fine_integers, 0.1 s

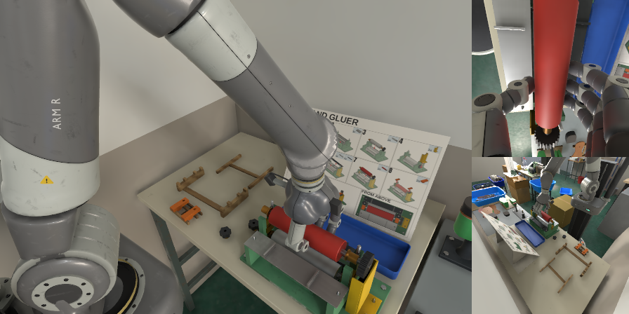R 435 -211 1007, 17 -1 -98, 98 -11 17, 43, tips 0 -34 175, 30 33 178, 0 33 178, -30 32 177. Base. Camera 16 -368 1518, 64 54 -55, 59 -80 -10
43518,-21056,100732,22486,20026,1827,4337,0,-3407,17541,3034,3291,17799,0,3260,17786,-3034,3245,17741,0,0,0

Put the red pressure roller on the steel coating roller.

43426,-21010,99521,22586,20079,1894,2866,0,-858,16652,3034,1939,17390,0,1801,17410,-3034,1898,17368,-2,-3,-5
